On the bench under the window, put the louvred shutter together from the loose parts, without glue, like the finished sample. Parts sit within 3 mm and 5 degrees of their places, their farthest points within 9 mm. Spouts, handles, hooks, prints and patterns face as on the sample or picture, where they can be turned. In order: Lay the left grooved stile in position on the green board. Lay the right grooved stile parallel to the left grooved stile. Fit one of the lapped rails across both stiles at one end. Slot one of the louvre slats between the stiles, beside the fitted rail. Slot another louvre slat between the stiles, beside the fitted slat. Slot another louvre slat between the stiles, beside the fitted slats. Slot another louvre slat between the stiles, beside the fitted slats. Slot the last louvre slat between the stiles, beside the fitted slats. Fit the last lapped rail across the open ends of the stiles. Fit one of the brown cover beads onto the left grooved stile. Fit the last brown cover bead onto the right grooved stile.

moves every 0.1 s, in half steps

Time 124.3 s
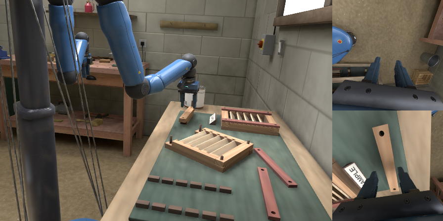C517 R533593573508598517405503531050e474556508 L379577660499597525519475595037e381562576

R499512517506498504500
hold
hold
hold
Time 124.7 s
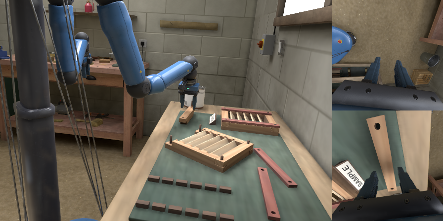C517 R533595576506598519405500530050e475556509 L379577659499597525519475595037e381562576

R500500500
R501508502
R501522502
R500532500502500499500
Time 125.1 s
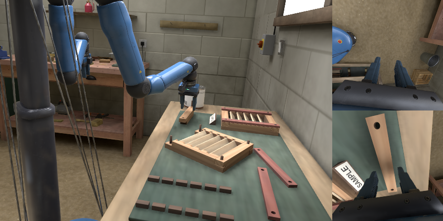C517 R534597576506598519405500530050e475556509 L379577660499597525519475595037e381562576

R500532500
R500526500500500500460
R500518500500498500460
R500510500500500500460
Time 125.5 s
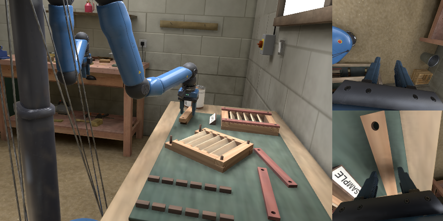C517 R534603576506598520404500530050e474556508 L379577659499597525519475595037e381562576

hold
hold
R500498500500500500462
hold
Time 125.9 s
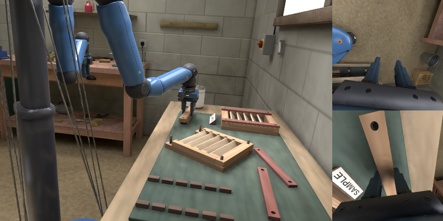C517 R534603576506598520405500530032e474556508 L379577660499597525519475595037e381562576

hold
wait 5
R497484486
R496472470500504500500
R495472441500510500500
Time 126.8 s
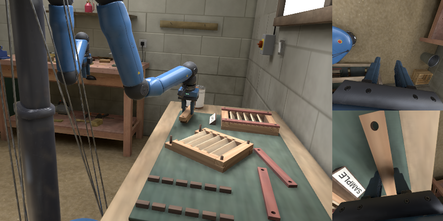C517 R533600573507598520405500531032e473557506 L379577660499597525519475595037e381562576

R492476414500516500500
R490476402500518500500
R490476396500518500500
R491478393500518500500
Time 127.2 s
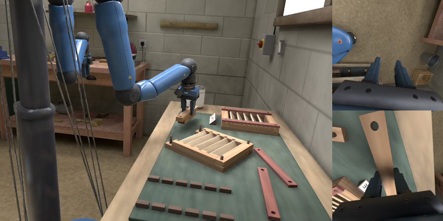C517 R531595552509598520410500543032e465561495 L379577659499597525519475595037e381562576

R492480395498518501500
R492478395498520501500
R492478395498520501500
R489478394498518501500
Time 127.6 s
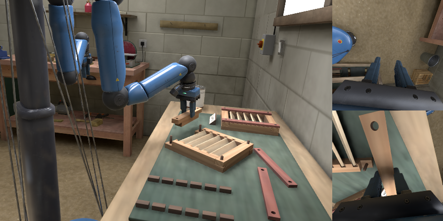C517 R529590529512598518417500556032e456562486 L379577660499597525519475595037e381562576

R490482396500518500500
R493496403500518500500
R493512416498514501500
R497528446498510501500
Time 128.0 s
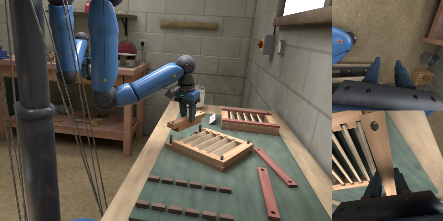C517 R527589508514598517425499566032e447562483 L379577659499597525519475595037e381562576

R499534477
R500524494
hold
hold
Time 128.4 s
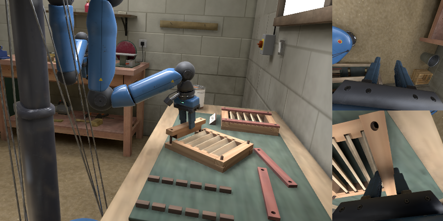C517 R527594505514598516426499567032e444562483 L379577660499597525519475595037e381562576

hold
R499500498497500499500
R499502498
R500506500
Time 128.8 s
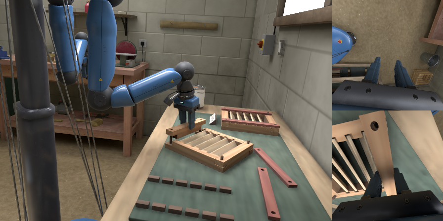C517 R527594505515598515426501567032e444562483 L379577659499597525519475595037e381562576

R500514500
R500520500
R500522500
R499524498
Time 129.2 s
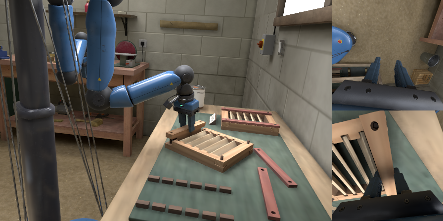C517 R527598505515598515426501567033e443562483 L379577660500597525519475595037e381562576

R499528498
R500528500
R500530500
R502532499
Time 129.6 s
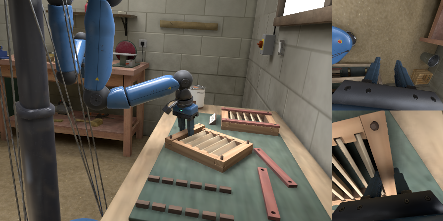C517 R527602505516597516426501567032e441562482 L379577659500597525519475595037e381562576

R502526499
R502522499
hold
hold
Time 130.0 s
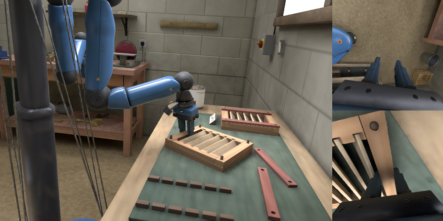C517 R527604505514598514426501567032e442562483 L379577660500597525519475595037e381562576

hold
R502508499
R500502500500500500510
R500500500500500500506
R498500501
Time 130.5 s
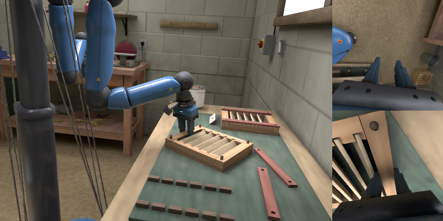C517 R527603505514598514426501567032e442562482 L379577659499597525519475595037e381562576

hold
hold
R500500500
hold
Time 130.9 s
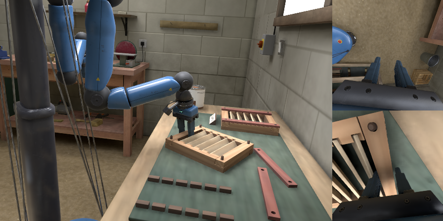C517 R527604505514598514426501567038e441562482 L379577659499597525519475595037e381562576

hold
hold
R500474500
R503452503
R520458521
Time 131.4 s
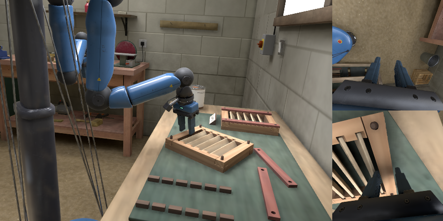C517 R527598506514598515426501567038e443562483 L379577659499597525519475595037e381562576

R536478538501502502462
R544494542
R541502539500500500500
R529506530
